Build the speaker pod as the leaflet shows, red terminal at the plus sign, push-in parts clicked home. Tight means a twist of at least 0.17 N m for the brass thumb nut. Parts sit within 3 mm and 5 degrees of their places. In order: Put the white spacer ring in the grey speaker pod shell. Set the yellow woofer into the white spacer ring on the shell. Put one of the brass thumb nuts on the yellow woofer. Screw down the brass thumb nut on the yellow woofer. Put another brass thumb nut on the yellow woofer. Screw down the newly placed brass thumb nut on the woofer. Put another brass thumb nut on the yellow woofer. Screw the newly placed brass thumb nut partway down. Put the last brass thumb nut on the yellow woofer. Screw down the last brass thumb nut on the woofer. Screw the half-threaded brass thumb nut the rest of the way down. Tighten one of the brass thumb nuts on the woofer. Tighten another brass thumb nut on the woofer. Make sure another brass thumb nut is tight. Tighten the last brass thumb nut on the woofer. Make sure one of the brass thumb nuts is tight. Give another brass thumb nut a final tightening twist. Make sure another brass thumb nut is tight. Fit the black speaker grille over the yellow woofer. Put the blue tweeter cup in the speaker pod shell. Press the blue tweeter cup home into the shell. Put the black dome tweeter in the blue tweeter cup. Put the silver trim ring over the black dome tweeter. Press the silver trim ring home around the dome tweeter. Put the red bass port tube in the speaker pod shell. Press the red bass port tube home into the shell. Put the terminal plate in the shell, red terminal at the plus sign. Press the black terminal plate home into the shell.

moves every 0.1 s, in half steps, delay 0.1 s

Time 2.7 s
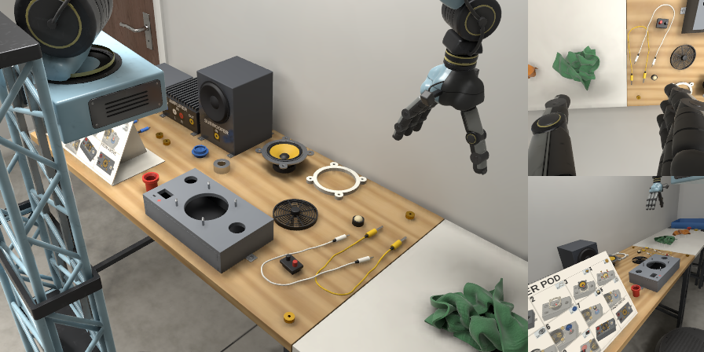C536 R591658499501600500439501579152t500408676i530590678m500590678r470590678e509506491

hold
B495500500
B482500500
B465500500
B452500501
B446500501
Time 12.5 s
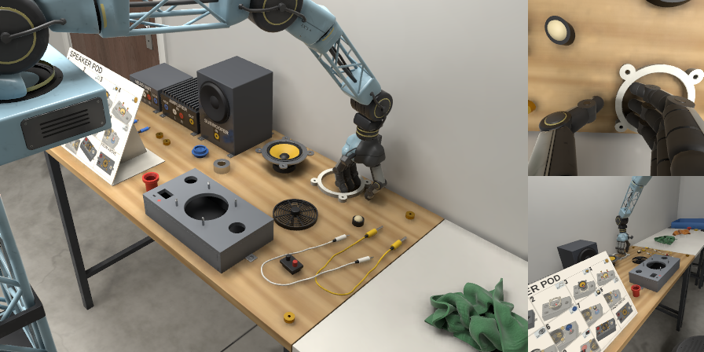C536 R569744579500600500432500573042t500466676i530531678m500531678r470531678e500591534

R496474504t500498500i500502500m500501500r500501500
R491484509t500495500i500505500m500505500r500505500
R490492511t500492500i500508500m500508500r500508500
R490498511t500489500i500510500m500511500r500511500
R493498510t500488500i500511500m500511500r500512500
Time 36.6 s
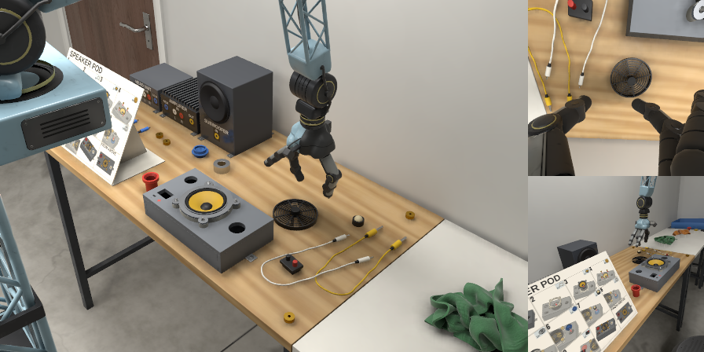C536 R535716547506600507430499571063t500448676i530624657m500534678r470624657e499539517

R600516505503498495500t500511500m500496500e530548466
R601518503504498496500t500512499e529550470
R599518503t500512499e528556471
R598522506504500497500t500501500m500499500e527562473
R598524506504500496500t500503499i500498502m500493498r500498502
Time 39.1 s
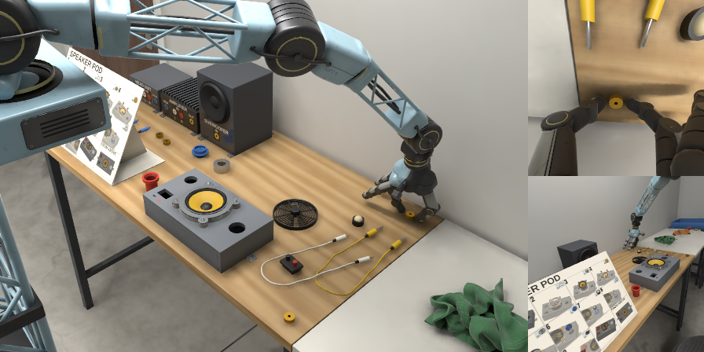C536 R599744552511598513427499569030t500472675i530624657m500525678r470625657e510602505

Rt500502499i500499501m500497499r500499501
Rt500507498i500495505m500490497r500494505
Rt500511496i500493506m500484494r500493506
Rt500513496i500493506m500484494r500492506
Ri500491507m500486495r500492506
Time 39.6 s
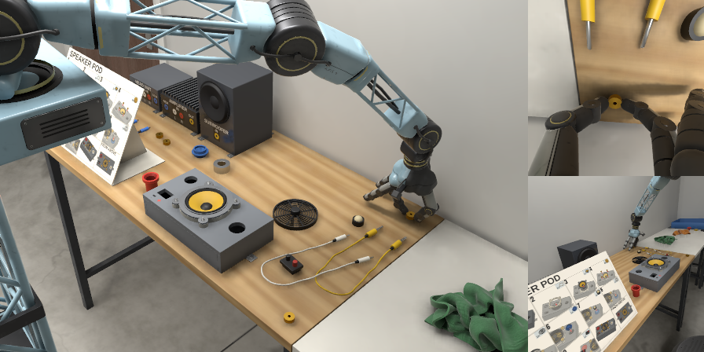C536 R599744552512598513427500569019t500476675i530617664m500518677r470618662e510602506

Ri500493505r500492506
Rt500511497r500492505
Ri500498502r500492505
R497496501r500492505
R496482500i500501499r500492505
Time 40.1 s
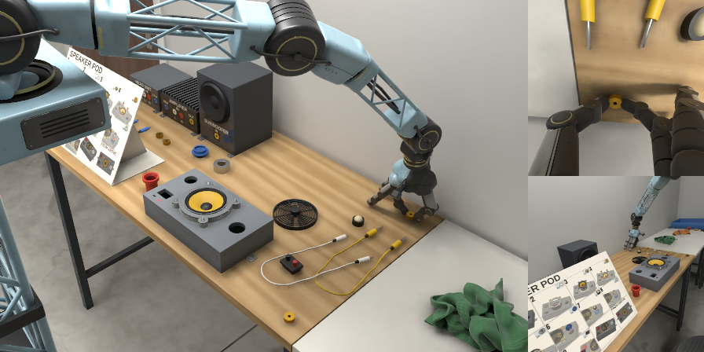C536 R599744552512598513427500569018t500477675i530607671m500518677r470606670e510602506

R484462501500502500500t500509497i500499501m500488496r500492505
R463444497500508500500t500506498i500496502m500494498r500492504
R439438496499512502500t500505499i500497502m500495499r500496502
R418442495499516502500i500499500m500494498
R404446495499518502500t500506498i500498501m500492497r500498500
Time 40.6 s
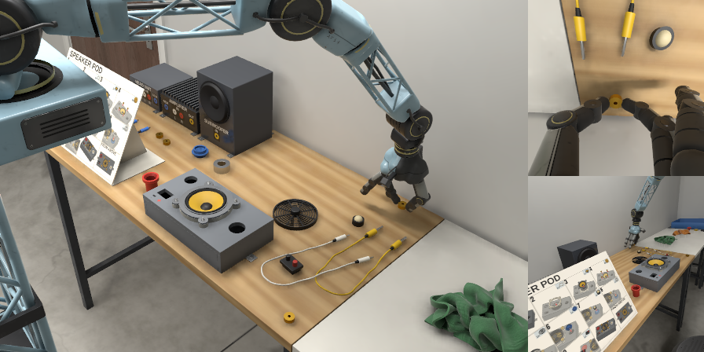C536 R588733552513598512432500574020t500477676i530605672m500520678r470597675e511578506

R394452492499522502500t500507497m500489496
R393456491498522504500t500508497i500496502m500488495
R390462492498522504500t500509497m500486495
R392466493498522504500t500510496i500497501m500485494r500500501
R390470492498522504500i500497501m500485494
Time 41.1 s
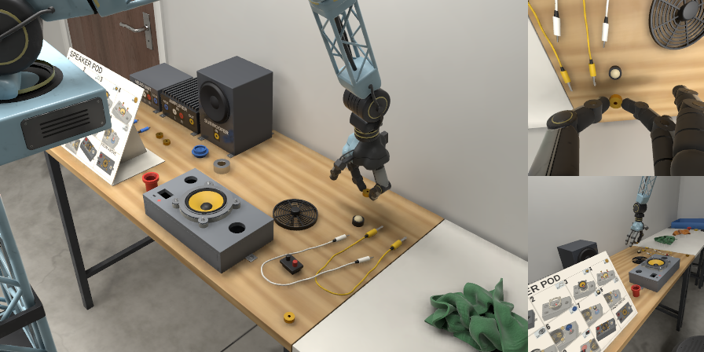C536 R562722549514599509448499585019t500477675i530600674m500519677r470595676e504552515

R389472494499522502500t500511496i500497501m500484494
R388474491499522502500i500496502r500499500
R388476491499522502500
R388478491499522502500
R388480491499522502500
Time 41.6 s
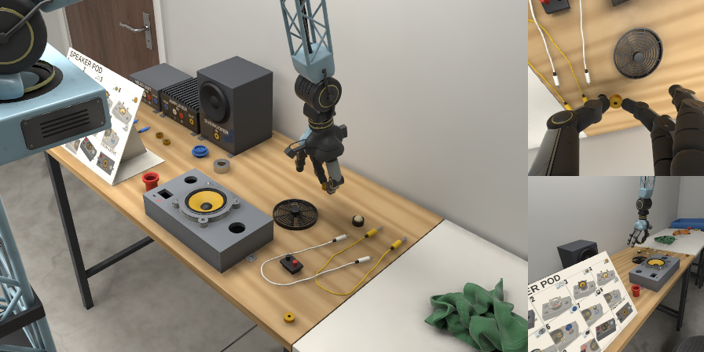C536 R534715547516599507465499594018t500477675i530596676m500519677r470594676e493536527

R387482493499522502500
R387486493499524502500
R387488493499524502500
R387492493498522499500e457480546
R388496491498522499500e463488544
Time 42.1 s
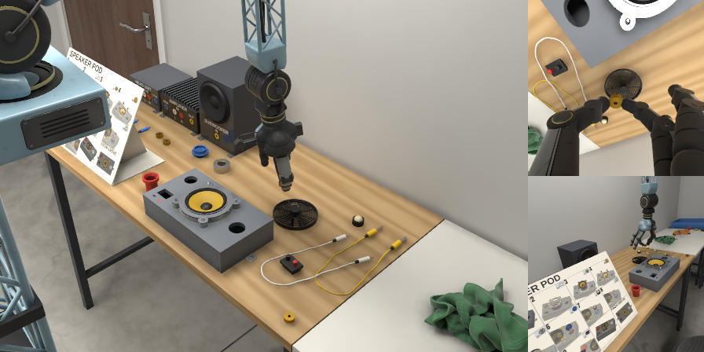C536 R506712545517598504485499599018t500477675i530595676m500519677r470595676e482528538

R386506490500522500500e467500544
R394516492500522500500e476514544
R407526494499520502500e485528539
R439530497499512502500
R470530498
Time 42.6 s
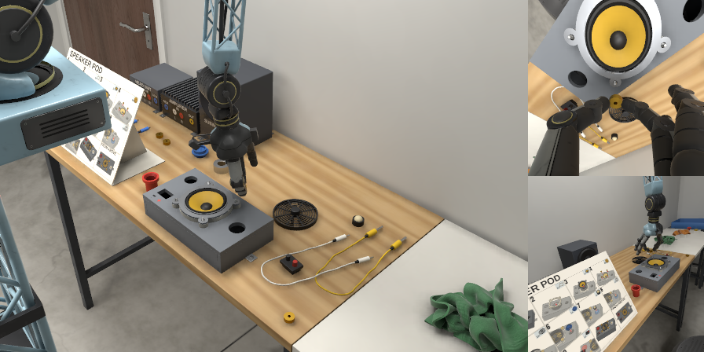C536 R483716543518598501502499600018t500477675i530595676m500519677r470595676e477532548

R490518497t500508498i500499500m500488496
Rt500505499i500498500m500493498r500499501
R500500500t500504499i500500499m500494498r500501500
R500500500500502500500i500502499r500502499
Ri500503499
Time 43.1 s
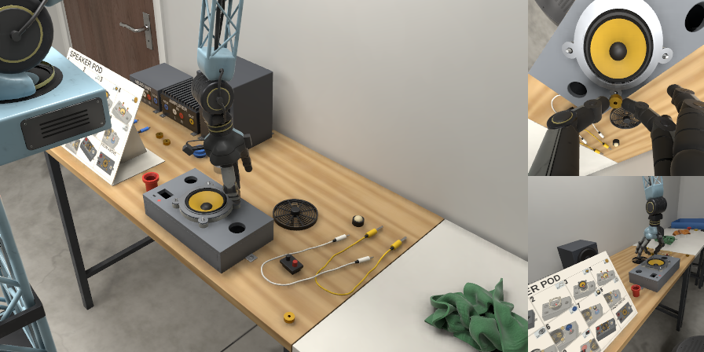C536 R481718543517598501502499600019t500477676i530595676m500520677r470595676e478535549

Rr500502499
hold
R503504499
R505510498500500504500
R505514498
R504514500
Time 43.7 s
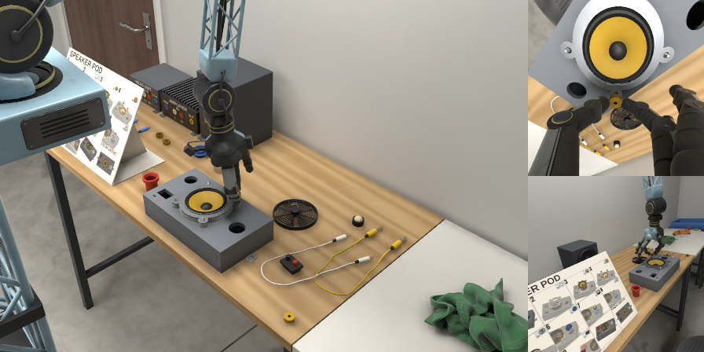C536 R482720543516599501503499600020t500477676i530597675m500520677r470597675e479536548

R500512500
R497512501
R498510499t500506498m500492498
Rt500507498i500499500m500490497r500499500
Rt500508497i500499501m500488496r500498501
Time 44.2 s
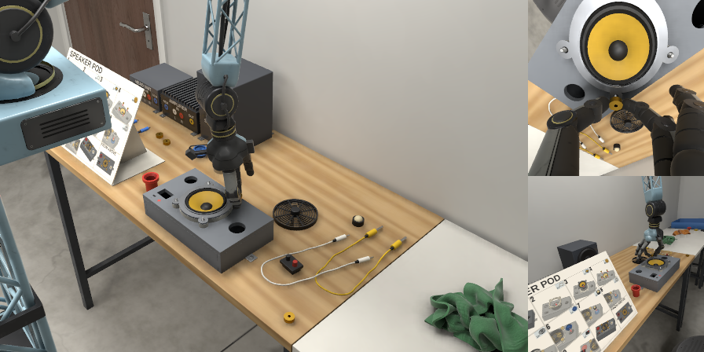C536 R482722543516599501503499600019t500477675i530596675m500520677r470597675e480538548

Rt500509497i500499501m500486495
Rt500510497i500499501m500484495
Rt500506498i500499500m500489497
Rt500501500i500500499m500498500
R498504499t500499500i500501499m500501500r500501500
